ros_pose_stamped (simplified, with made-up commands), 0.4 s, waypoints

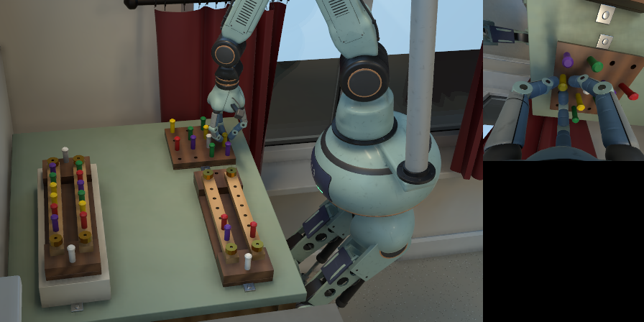R 282 -107 58, 0 0 -100, 94 -35 0, 19, tips 0 -17 146, 15 9 147, -15 8 146. Base. Camera 659 1476 1155, -21 -78 -59, -97 22 5
pose: {position: {x: 0.2816, y: -0.1066, z: 0.0579}, orientation: {x: 0.823, y: 0.569, z: 0.001, w: 0.001}}
gripper: {position: 0.0186}
thumb: {thumb_x: 0.0000, thumb_y: -0.0170, thumb_z: 0.1465}
index: {index_x: 0.0154, index_y: 0.0089, index_z: 0.1468}
middle: {middle_x: -0.0149, middle_y: 0.0085, middle_z: 0.1464}
base: {forward: 0.0000, left: 0.0000, turn_left: 0.000}

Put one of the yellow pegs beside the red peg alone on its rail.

pose: {position: {x: 0.2814, y: -0.1066, z: 0.0525}, orientation: {x: 0.823, y: 0.569, z: 0.002, w: 0.001}}
gripper: {position: 0.0000}
thumb: {thumb_x: 0.0000, thumb_y: -0.0094, thumb_z: 0.1465}
index: {index_x: 0.0078, index_y: 0.0044, index_z: 0.1469}
middle: {middle_x: -0.0099, middle_y: 0.0059, middle_z: 0.1463}
base: {forward: -0.0002, left: 0.0000, turn_left: 0.000}
